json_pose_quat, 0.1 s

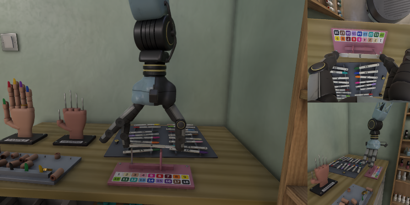R 334 -483 90, 0 2 -100, 25 97 2, 122, tips 0 -72 179, 30 126 156, 0 73 179, -30 126 156. Base. Camera -134 -397 284, 97 -18 -18, -18 -98 0
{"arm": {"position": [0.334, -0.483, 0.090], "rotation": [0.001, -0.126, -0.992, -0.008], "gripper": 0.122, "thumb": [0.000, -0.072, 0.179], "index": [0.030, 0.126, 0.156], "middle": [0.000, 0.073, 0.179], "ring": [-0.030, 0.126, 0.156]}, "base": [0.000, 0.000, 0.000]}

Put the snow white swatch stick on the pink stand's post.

{"arm": {"position": [0.334, -0.482, 0.084], "rotation": [0.001, -0.125, -0.992, -0.008], "gripper": 0.107, "thumb": [0.000, -0.067, 0.180], "middle": [0.000, 0.068, 0.180]}}
